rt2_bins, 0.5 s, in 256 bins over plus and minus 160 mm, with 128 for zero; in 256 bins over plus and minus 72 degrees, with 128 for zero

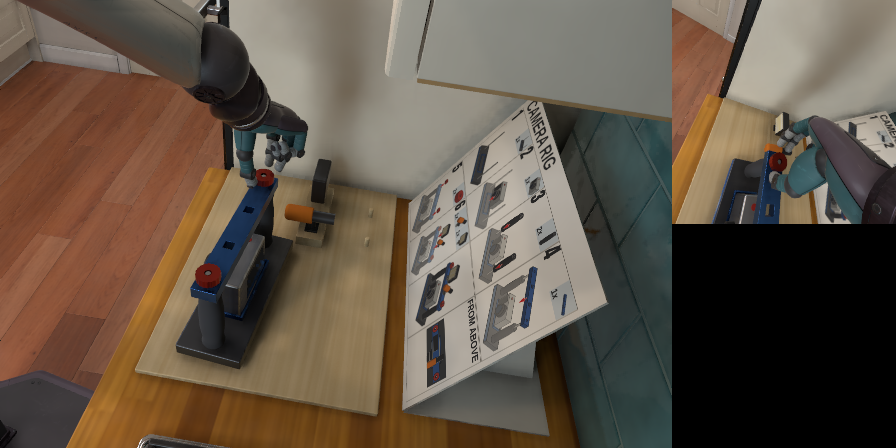R 499 294 172, 1 -1 -100, 19 98 -1, 39, tips 15 20 124, 24 74 126, 6 74 126, -10 40 66, -21 39 59. Camera 753 -268 643, -18 72 -68, 94 33 10

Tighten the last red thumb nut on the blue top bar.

0 128 128 128 128 127 219 151 128 128 128 128 128 128 128 128 128 128 128 128 128 128 128
